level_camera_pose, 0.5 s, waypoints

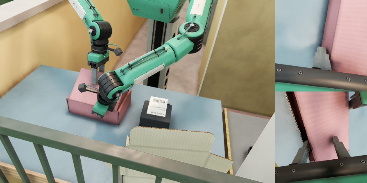R -143 544 765, -7 97 -22, -29 -23 -93, 56. L -124 628 634, -28 93 26, 29 -17 94, 0. Base. Camera 1461, 3 62 78, 100 -6 0
R464636441493597478471477407056 L469657408472593526529483594000 B500500500

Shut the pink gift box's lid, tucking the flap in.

R464641442488592462474460412073 L469657408472592526529482594000
